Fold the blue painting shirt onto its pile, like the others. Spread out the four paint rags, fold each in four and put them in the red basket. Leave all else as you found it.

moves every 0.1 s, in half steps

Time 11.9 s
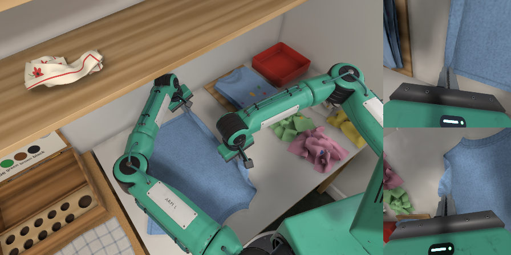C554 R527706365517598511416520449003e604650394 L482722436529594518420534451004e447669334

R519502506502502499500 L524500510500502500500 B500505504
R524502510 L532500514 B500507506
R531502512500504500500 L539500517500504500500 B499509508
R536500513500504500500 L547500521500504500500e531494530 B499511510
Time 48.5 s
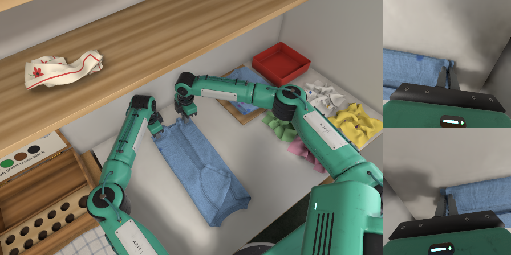C554 R477731426492600497552501414007e571672396 L449730408507600506447499585007e432671311

R519462467514500510500 L518464470515502507500e461476462
R524456461515500511500 L522456465517500507500e461468459
R526456460514498512500 L524454461519500509500
R527458462513498511500 L524458461516500508500
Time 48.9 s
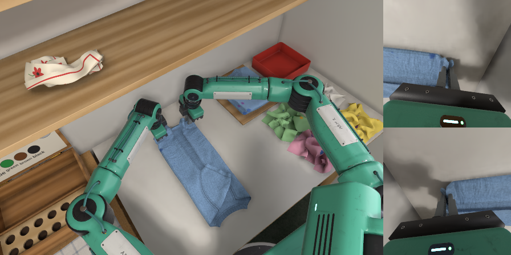C554 R482722419483598508552516416007e584665400 L453721401500598519448484584007e423665302

R524456461514500510500 L524456461515500507500
R524456458513500508500 L526458460513500508500
R526456457513500508500 L524458458514500510500
R526458457513500508500 L527458459513500508500
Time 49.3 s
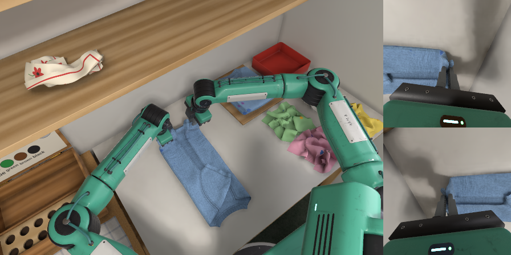C554 R487712410477596518550528418007e594660401 L459711392494595529450472582007e417660294

R527460459513500508500 L526458457513500508500
R528462456513500508500 L528460456512500506500
R528462453512500506500e526470499 L528460456510500507500e491470477
R528460453508500504500 L528460453507500507500e493468480
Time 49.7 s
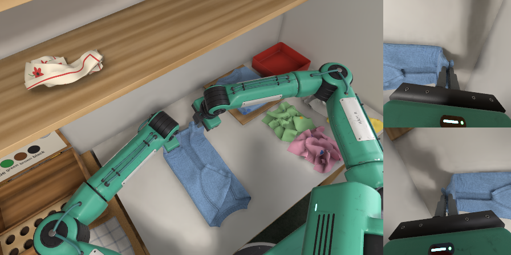C554 R493703401471592527548538421007e601655401 L464702383489592538451462579007e414655288

R528456453507500503500 L528458453506500505500e495470482
R531460454507500503500 L530460452507500503500
R530464452505500504500 L530462452507500503500
R531470451505500504500 L531470451505500504500
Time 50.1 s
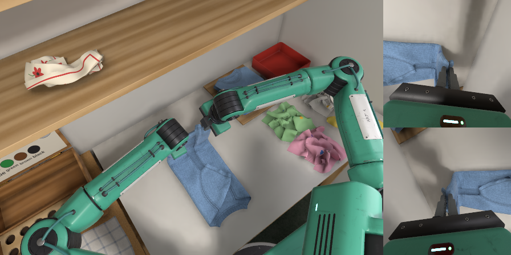C554 R499694391469590532547544423007e606649401 L470693373486589543453456576007e413649283

R531478451505500504500 L531478451505500504500
R532494448503500500500 L531494451501500502500
R532506448499500498500 L533506450497502500500
R534520447495500496500 L534518447495502496500e497498492
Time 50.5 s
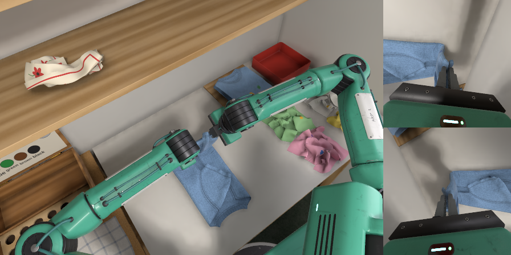C554 R506692380468589533546546424007e608647400 L477691363485589544454454576007e412647281

R535530446492500496500e504502499 L534528444494500495500e498500494
R532536445492500496500 L534534447492500496500
R532538445494500495500 L534540447492500496500
R534540447494500495500 L534542447492500496500
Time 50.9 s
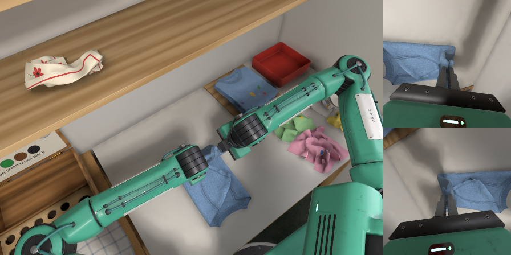C554 R512699369470591529548540422007e609649400 L484697351488591540452460578007e411648280

R532540448491500494500 L532540448491500494500
R531542451487500492500 L531542451487500492500
R530544452486500490500 L531544451486500490500
R530548452484500492500 L530546452484500492500
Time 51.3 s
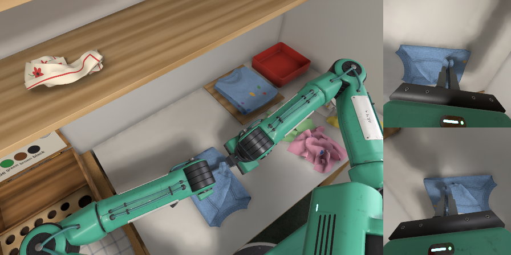C554 R519707359475595521550531419007e608653401 L490706341493594532450469581007e411653282

R530548452484500492500e497520502 L530548452484500492500e500518507
R530546452486500490500 L530548452484500492500
R530546452486500490500 L530546452486500490500
R526544454483500490500 L528542453485500489500
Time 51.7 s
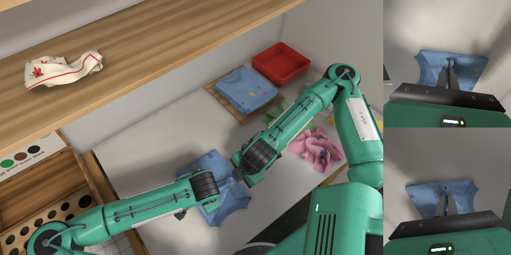C554 R525717349482598511551519416007e607658402 L496716331499598521449481584006e411658284

R524538458483500490500 L526538457484500492500
R522530465487500492500 L520530466487500492500
R517522476492500496500 L515522477491500494500
R508512487496500498500 L508512487
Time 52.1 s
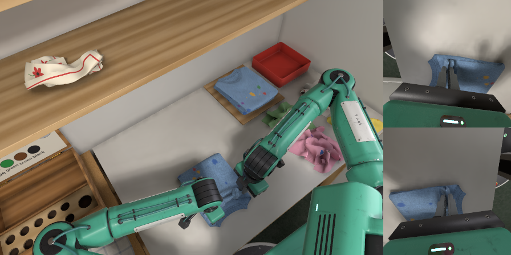C554 R530723341487599501552508415006e606663402 L501722324505599512448492585006e411663284

hold
L500502497
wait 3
L500502500
R499502498
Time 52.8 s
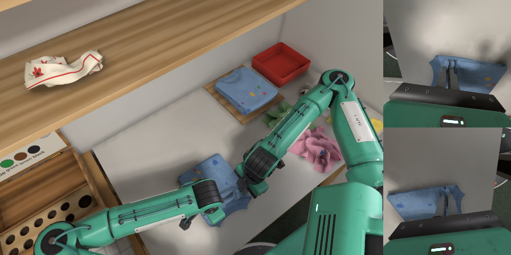C554 R530724341487599501552507415006e606664402 L501723323505599512448493585006e411664285

hold
hold
R502502499
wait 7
R502502499499500498500 L502502499499500498500
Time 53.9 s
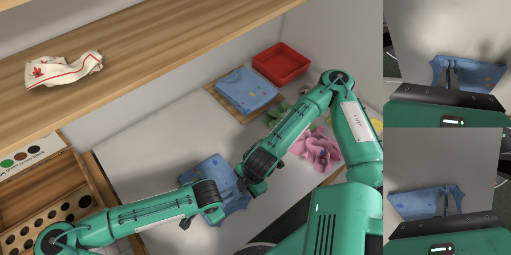C554 R530724341487599501552507415006e606664402 L501723323505599512448493585006e411664285

R502502499496500498508 L502502499496500498508
R500502497496500498500 L500502497496500498500
R500502497495500496510 L502502496496500498512
R502502496495500496500 L502502496495500496500
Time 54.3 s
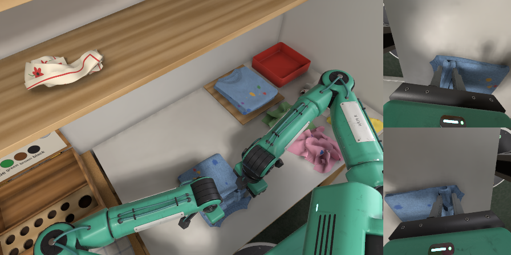C554 R530724341490599497552503415025e606664402 L501723323507599509448496585025e411664284

R504504495492500496500 L502504496491500494500
R508506487485500493500 L507506490486500490500
R512508479479500488500 L514508478479500488500
R519508467478500486500 L522508465479500488500
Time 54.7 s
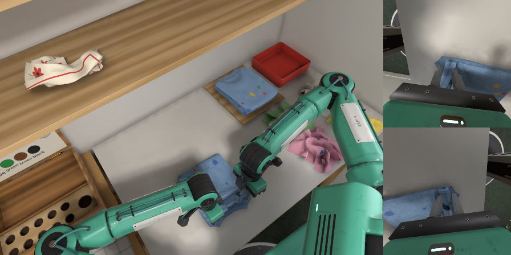C554 R531725338497599486551489415025e607667402 L503724320514599496448511585025e411667283

R524506458481498487500 L526506460482500488500
R526504457482500488500 L527504459482500488500e498508501
R523502464483500490508e503504500 L523502464483500490507
R515494480492500496500e503492500 L514494478
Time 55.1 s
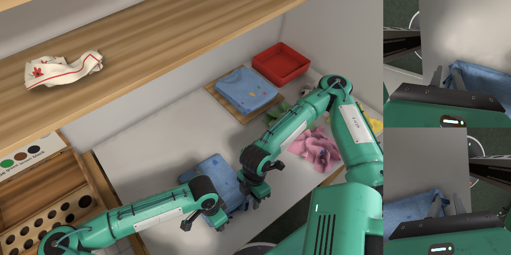C554 R536726331504597474550476417032e607670402 L507725313521597485449524583026e411669284

R505482494501500502506 L504482492500500500511
R500470500504500502500 L498470501504500502500
R498462504504500502500 L498462504505500504503
R496464505504500502500 L496464505
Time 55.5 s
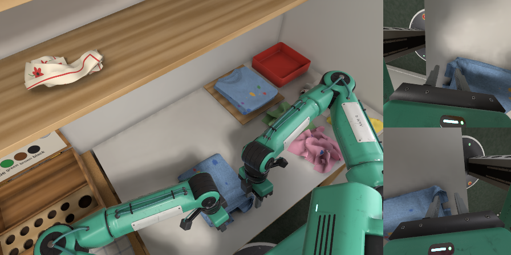C554 R536718331502597476551478417038e607665402 L507717313520597487449521583040e411665284

R498474504 L498472504503500500500
R498486501503500500500 L500486503
R500496500501500502503 L500496500
hold
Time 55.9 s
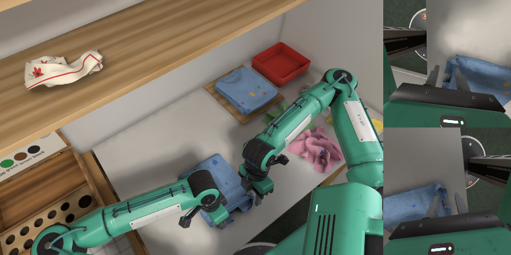C554 R536716331502597477551479416041e607663402 L507714313520597488449521583040e411663283

R502502499500500500500
hold
hold
hold
R491502509501500502493 L497502510503500500493
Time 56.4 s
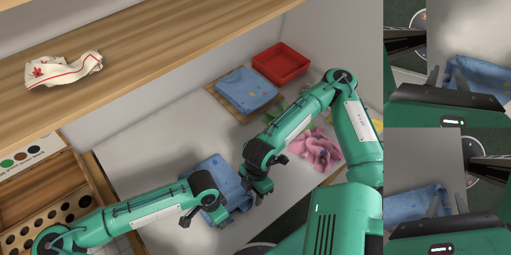C554 R536715331502597477551479416041e607663402 L507714313520597488449521583040e411663283

R481504518502500503478 L493502525506500501479
R471504528505500507500 L488504538508500501500
R467506533506500508486 L484506546508500501487
R468508535507502510500 L485510545511498502500
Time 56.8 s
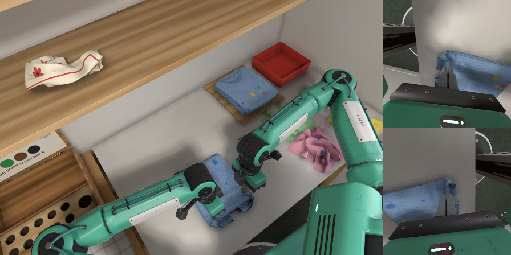C554 R529716338497598480552484416003e607663402 L504715322519598494449516584002e411663283

R472514530507502510495 L486514539514498502495
R482524523507500510500 L488524528511500502500
R487536516507500507500e506510501 L491536519510500503500e499508498
R494544509506500505500 L494544509
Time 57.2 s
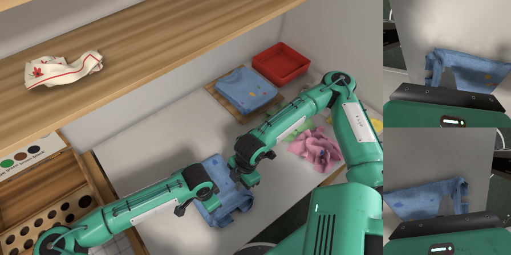C554 R525722343491599485552492415000e608666402 L502721328518598501448508585000e410666283

R498544504 L497546502504500502500
R500536500 L500538500
R502526499500500500510 L502526499501500502510
R504514495501500502509 L504514495501500502509
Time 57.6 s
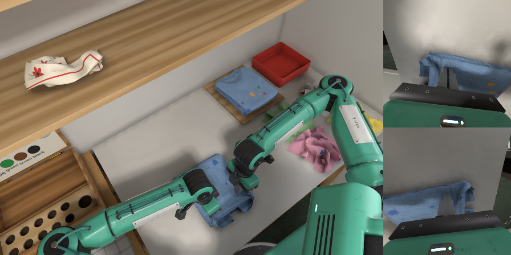C554 R525729343491599486552493415000e608670402 L501728328517599502448507585010e411670283

R504504492501500502520 L506504491500500500517
R506500488 L506500488
R508500487500500500527 L506500488500500500514
R508502487 L510502486
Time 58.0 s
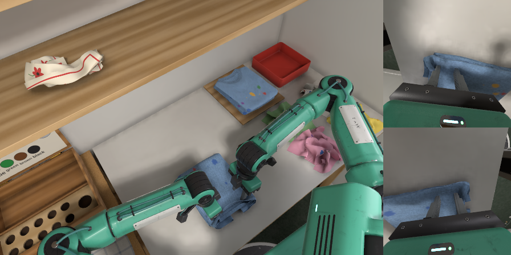C554 R526729341490599486552493415034e608670402 L503728326517599502448507585034e411670283

R510502486500500500514 L510500486500500500514
R510500483 L508500484
R508500484500500500513 L508500484500500500514
R508500484 L511500485
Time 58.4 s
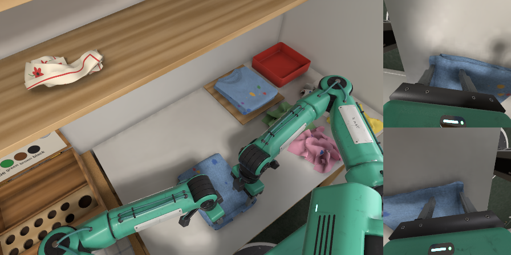C554 R528729338490599486552493415062e607670402 L504728323517599502448507585062e411670283

R510502486500500500514 L510500486500500500514
R511502485 L510502486
R508500484500500500508 L508502484500500500508
R508500487 L510500486
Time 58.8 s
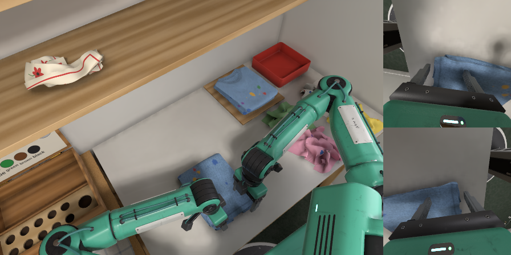C554 R530728335490599486552493415084e607670402 L506727320517599502448507585085e411670284

R506500491 L506500491
R505502494 L504502495
R502500496 L502500496
R500494497 L500494497
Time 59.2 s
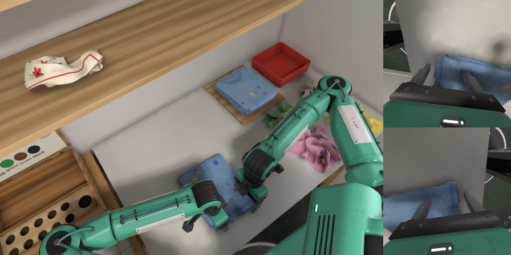C554 R531728334490599486552493415084e607670402 L507727319517599502448507585085e411670284

R502486499 L499484498
R502474499500500497500 L499474498
R501466502 L500466500500500503500
R501462502e502464499 L500462500
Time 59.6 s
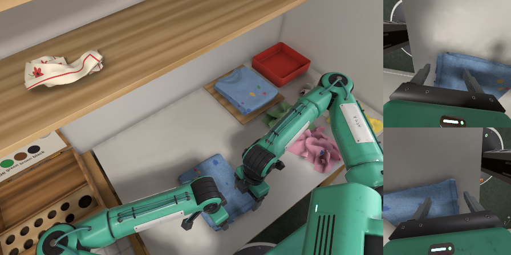C554 R531722334491599486552493415084e606667402 L506721319516599502448507585084e411667284

R501462502502500499500 L500462500
R502470499 L499470498
R500482497 L499480498
R502490499
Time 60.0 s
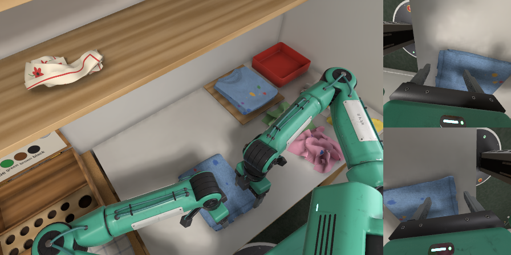C554 R531716335492599487552493415084e606661402 L506715319516599502448507585084e411662284

L502498499
hold
hold
R493498510500500500497 L493496510498500501496
R486492525499500498489 L485492523498500501488
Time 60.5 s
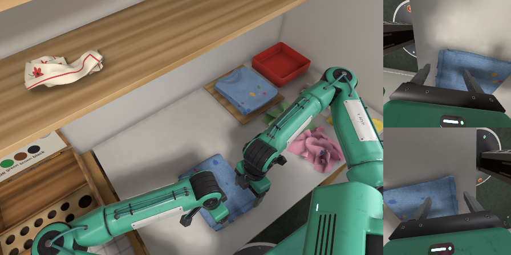C554 R530715336492599487552493415081e606661402 L506714320516599501448507585081e411661284

R478486542 L473488538497500500500
R471484552499500498492 L466486549497500500492
R465486561498500497500 L462486557497500500500e498490494
R463490565499500496494 L459490560497500500494e503490500
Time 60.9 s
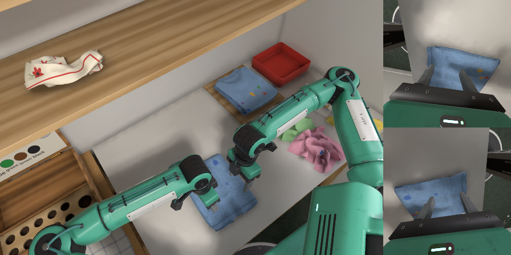C554 R524712347494599485552490415065e608661402 L499711330516599499448509585065e411661283

R461496567499500496500 L458494562496500501500
R461500567498500497497 L458500562496500501497
R463508565498500497500e486502500 L459508560494500499500
R463512565497500495497e477498499 L459514560494500499500
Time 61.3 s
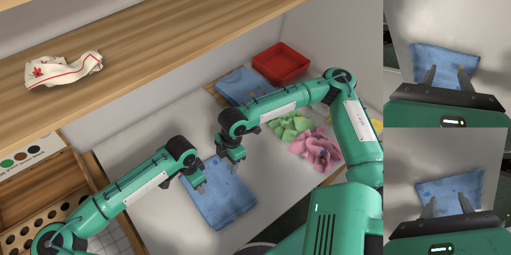C554 R516712361497599483552487415056e605662402 L490711344517598495448513585056e412661285

R462518561498500494500e473504500 L462520557494500502500
R466522556498500494500 L465524551494502502497
R474520543 L476520542496500501500
R484518529499500498500 L482516527497500500500
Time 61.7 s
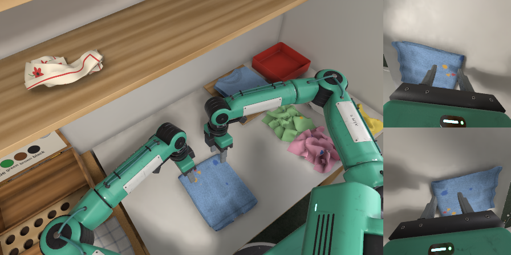C554 R509716373501598481551483416053e600664402 L482715355517598490448517584053e414664289

R492510513 L492508513
hold
hold
hold
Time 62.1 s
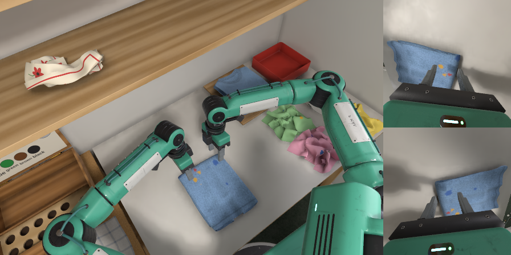C554 R508717375502598481551482416053e599664402 L481716357517598490449518584053e414665290

R500506500 L500506500
R500512500 L500512500
R500518500 L498520501
R500524500 L498524501
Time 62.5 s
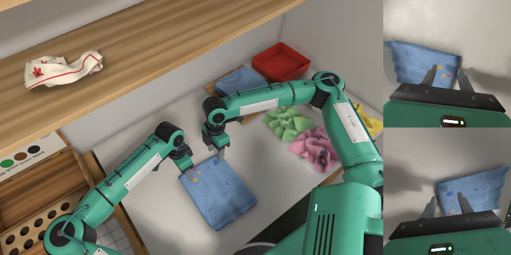C554 R508719375502598481551483416053e599665402 L481718358517598490449517584053e414666290

R500528500 L498528501e503504505
R500530500e497508500 L500530503e501508504
R500530500e497508500 L501530502e500512503
R500528500 L500530500
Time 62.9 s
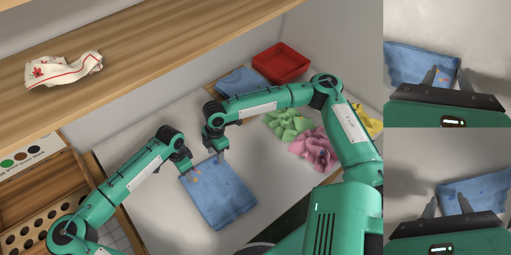C554 R507725376502598481551483416053e599668402 L481724358517598490449517584053e415668290

R500530497 L500530497
R502524499 L500524497
R502520499 L502520496
R502514496500500500492 L502516496500500500492
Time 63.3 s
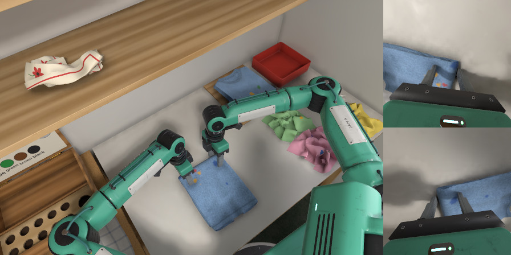C554 R507730376502598481551483416053e599671402 L481729358517598490449518584053e415671290

R504508495 L504508495
R504504492500500500489 L504504492500500500493
R504502492 L504502492
R504502492500500500492 L503502493500500500492
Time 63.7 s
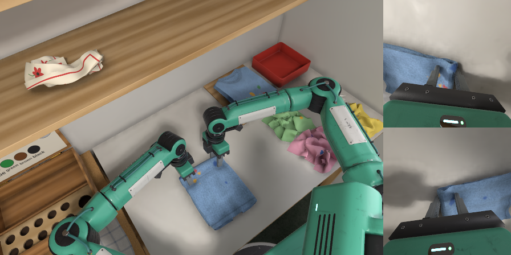C554 R508731375502598481551482416037e599671402 L481730357517598489449518584037e414671290

R505502494 L504502495
R504502495500500500493 L504504495501500502492
R504502495 L505504494
R503504493500500500492 L504504492500500500492
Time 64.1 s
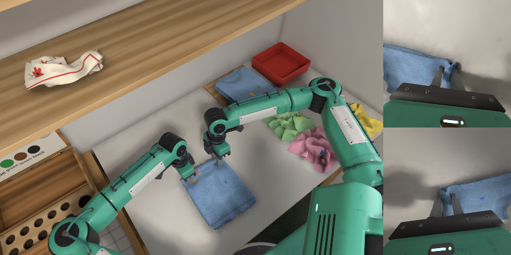C554 R509731374502598481551482416023e599671402 L482730356516598490449517584023e414671290

R504504492 L503504493
R504504495500500500492 L503504493500500500491
R504504495
R505504494500500500494 L503506493500500500493
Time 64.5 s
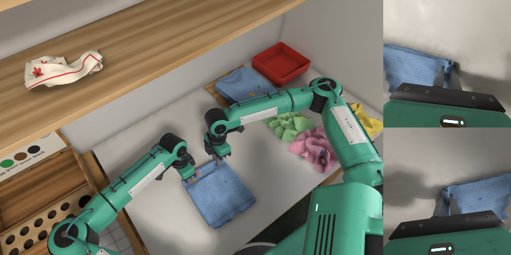C554 R509731373502598480551482416013e600672402 L482729355517598490449518584013e414671289

R504504495500500500494 L504506492500500500493
R504504495500500500494 L504508495501500502494
R502504496502500499494 L502508496501500502494
R502504496502500499495 L502508496500500500494
